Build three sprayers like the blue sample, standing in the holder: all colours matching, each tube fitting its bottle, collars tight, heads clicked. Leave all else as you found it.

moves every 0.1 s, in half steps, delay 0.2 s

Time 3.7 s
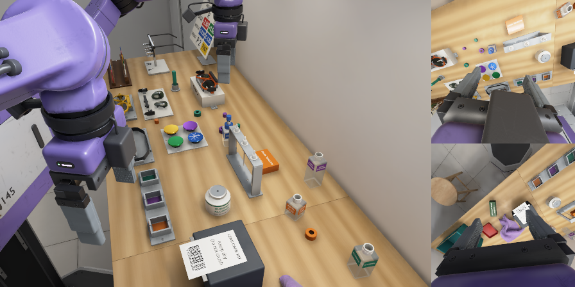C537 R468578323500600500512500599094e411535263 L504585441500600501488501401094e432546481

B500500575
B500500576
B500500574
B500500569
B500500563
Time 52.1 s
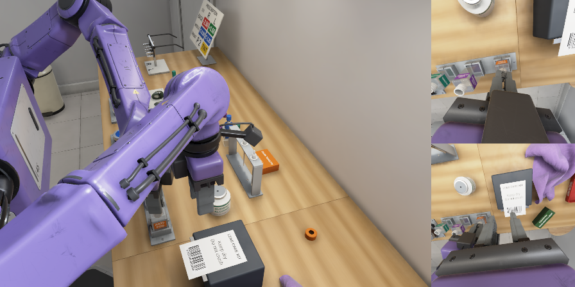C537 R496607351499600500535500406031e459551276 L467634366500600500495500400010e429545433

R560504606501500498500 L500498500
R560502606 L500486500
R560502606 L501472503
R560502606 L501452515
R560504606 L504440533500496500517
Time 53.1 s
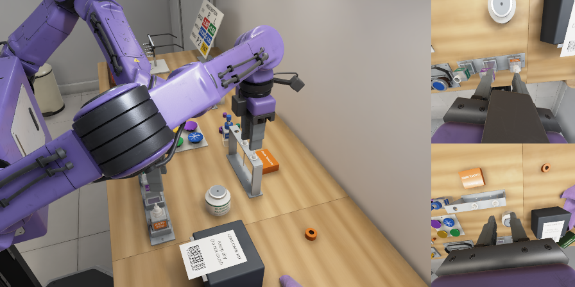C537 R522610396499600499535499406031e475551327 L469622382500600500501500400045e423538447

R506522506 L516508627502484501500e469502582
L515510629502484501500e466506579
L515512629502486501500e465510575
L515512629502484501500e464514572
L515510629502484501500e464518566
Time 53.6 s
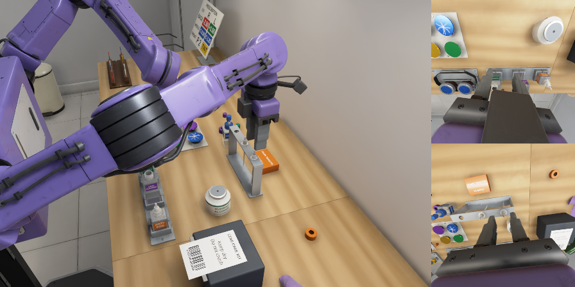C537 R524614399500600500535500406031e476554331 L472623411500600500514499401045e415539466

R500500500 L517510630502484501500
L517510630500486500500
L517510630500486500500
L515510629502486501500e469526549
R500500500 L515510629502484501500e473528546
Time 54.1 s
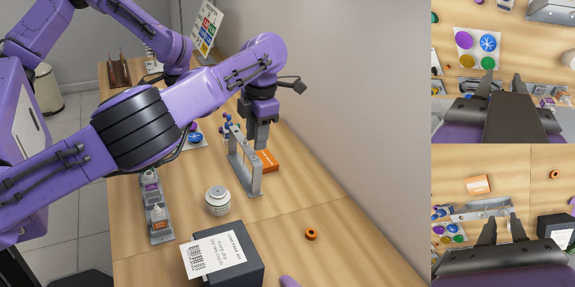C537 R524614399500600500535500406031e476554330 L476625441500600499525499403045e406543480

L516510627502484501500e476530541
L517510630502484501500
L516512627500486500500
L516512625501486498500
L516516619501486498500e495530522
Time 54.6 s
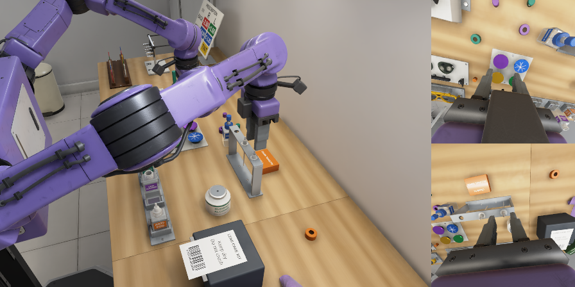C537 R524614399500600500535500406031e476554331 L480628471500600499537500407045e401550490

L513532597503488499500e503534518
L509548570502492501500
L505562537
L503562516
L501550503
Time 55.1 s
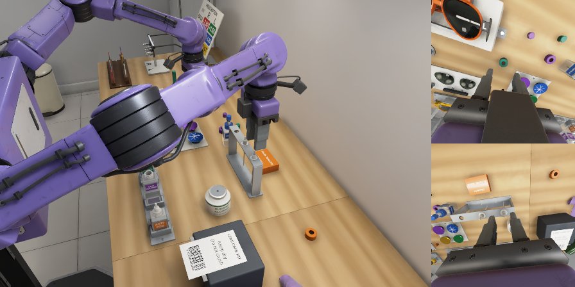C537 R524614399500600500535500406031e476554331 L482638492500600499544500410045e402557493

L501532498
hold
hold
L500500500
L500500500
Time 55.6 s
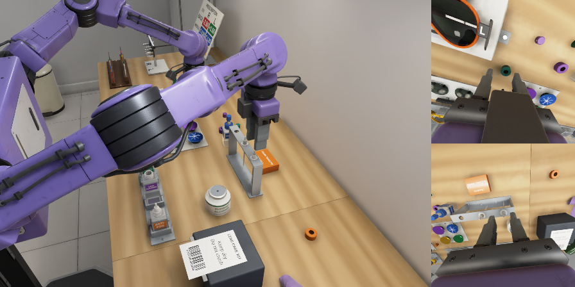C537 R524614399500600500535500406031e476554331 L482644492500600500544500410045e403560493

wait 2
R498506499
R499516497
R497530497
R497538497
R499540497
R500534500
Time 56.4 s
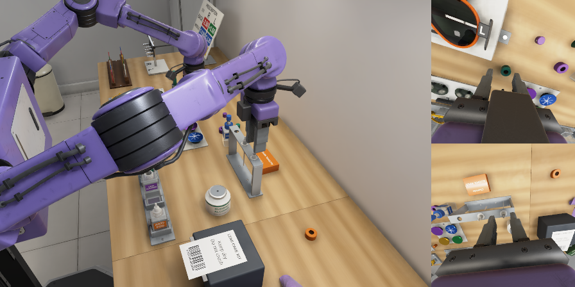C537 R523619399500600500535500406031e477555330 L482644492500600500544500410045e403560493

R500524500
R500514500
hold
hold
hold
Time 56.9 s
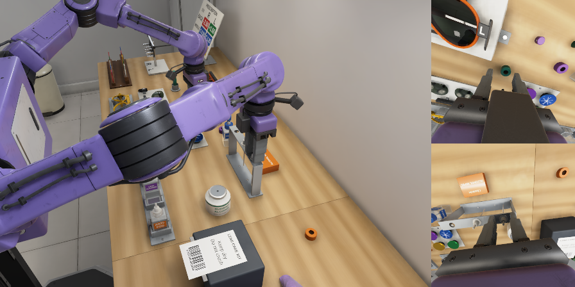C537 R524624399500600500535500406031e478558329 L482644492500600500544500410045e403560493

R498500499500500500477
hold
hold
hold
hold
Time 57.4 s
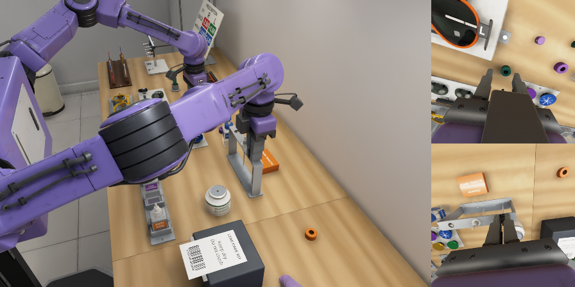C537 R523624399500600500535500406010e478557329 L482644492500600500544500410045e403560493

R500500500500500500497
R500496500
R500492500
R500476500
R500458500
R500438500
R498426499
R500416500
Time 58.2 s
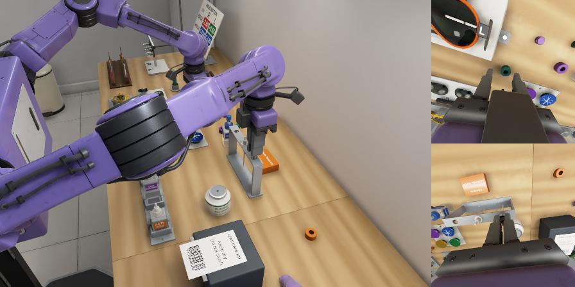C537 R523618399500600500535500406010e477555329 L482644492500600500544500410045e403560493

R500414500
R494416500
R484424497
R463440492
R435460487
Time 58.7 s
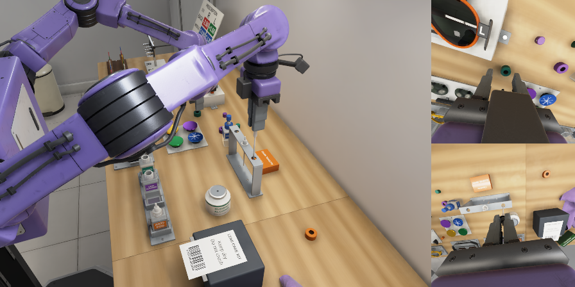C537 R522597399500600500535500406010e473547331 L482644492500600500544500410045e403560493

R405478482
R387492478
R380498476
R376500474
R375500476
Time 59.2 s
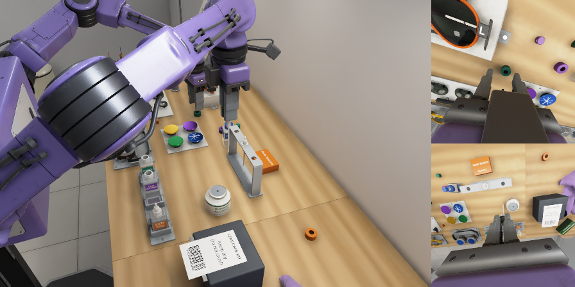C537 R502593395501600500535500406010e468540318 L482644492500600500544500410045e403560493

R375500476
R375500476
R377502477
R389506479
R411514482
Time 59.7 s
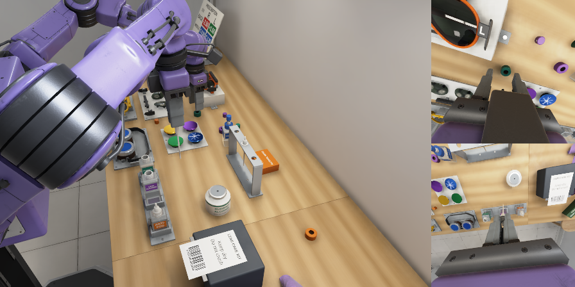C537 R474593389501600500535500406010e464537306 L482644492500600500544500410045e403560493

R441520487
R468522494
R488516498
hold
R498504499
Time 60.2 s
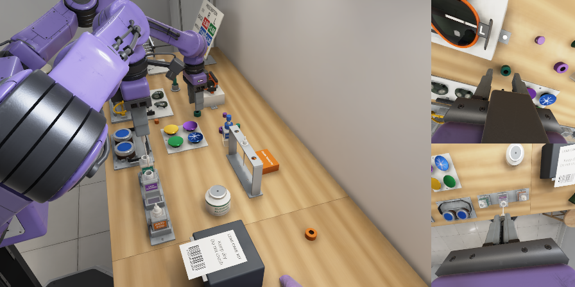C537 R461597387500600500535500406010e463537303 L482644492500600500544500410045e403560493

hold
hold
hold
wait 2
R502506501
R503516499
